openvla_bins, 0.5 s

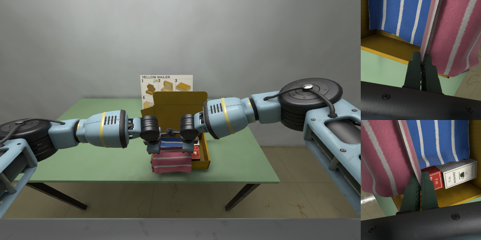R 32 138 612, 0 55 83, 0 -83 55, 4. L -113 145 613, 0 56 83, 0 83 -56, 4. Base. Head 0 42. Camera 1439, 0 -74 -67

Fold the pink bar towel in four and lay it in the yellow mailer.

128 107 193 149 128 127 15 128 107 194 149 128 128 12 128 128 128 128 128
